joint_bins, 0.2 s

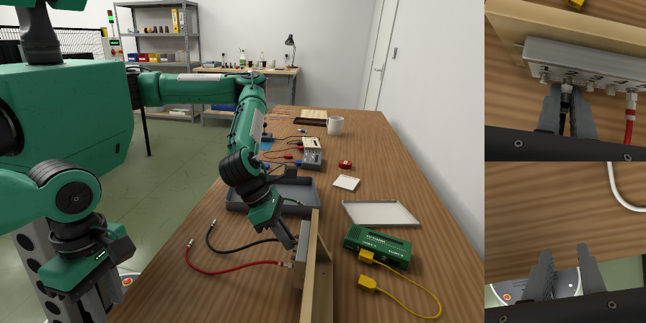R joints 115 70 -122 138 -95 76 -111, 405 -299 126, 9 0 -100, -5 -100 0, 26. L joints 92 16 -107 98 52 -70 -85, 654 -17 81, 58 -3 -82, 0 -100 4, 11. Torso joints 594. Base. Camera 694 -524 511, -26 87 -41, 96 29 0

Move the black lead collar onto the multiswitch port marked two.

128 128 128 128 128 128 128 61 138 98 112 107 145 88 103 17 128 128 128 128
